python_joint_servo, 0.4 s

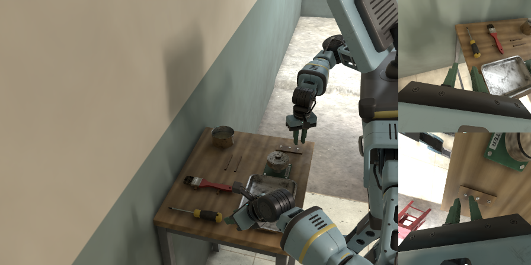R joints 94 57 -105 132 -109 77 -44, 315 -232 55, 0 0 -100, 85 52 0, 20. L joints 4 75 6 129 -112 53 12, 436 352 177, 63 -32 -71, -45 -89 0, 31. Torso joints 495. Base. Camera 209 1133 1053, 30 -76 -57, -94 -33 -7
right.servo_j([1.636, 0.999, -1.827, 2.305, -1.906, 1.344, -0.761])
right.gripper.move(0.020)
left.servo_j([0.076, 1.303, 0.104, 2.246, -1.952, 0.925, 0.201])
left.gripper.move(0.031)
torso.move(0.495)
base.move(0.000, 0.000, 0.000)

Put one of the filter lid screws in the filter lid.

right.servo_j([1.615, 0.988, -1.838, 2.297, -1.933, 1.329, -0.747])
left.servo_j([0.024, 1.299, 0.163, 2.227, -1.946, 0.924, 0.197])
torso.move(0.496)
